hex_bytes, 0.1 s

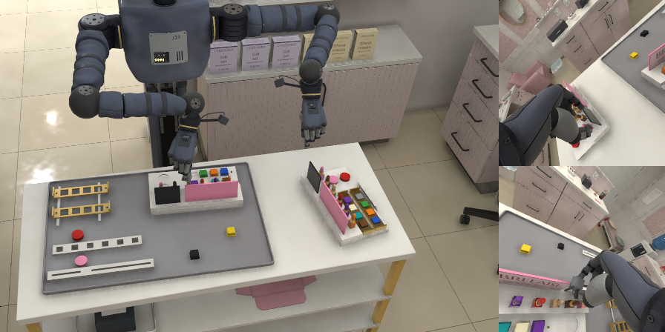R -130 1309 1258, -5 100 -7, -18 -8 -98, 9, tips 15 29 124, 15 63 125, 7 44 64, -10 42 57, -22 41 51. L 243 1270 1392, 0 100 -1, -12 0 99, 21, tips 15 -22 124, 15 -72 125, 6 -44 74, -10 -40 66, -21 -39 60. Base. Camera 1468, 3 71 70, 100 -5 0

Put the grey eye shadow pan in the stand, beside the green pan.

7F76D682B7DF7EC74EFFF80080080080080080080180D7EC8008008007FC80C7F8800800800800800800C7E800800800800800800800800800800800800800800800800800800
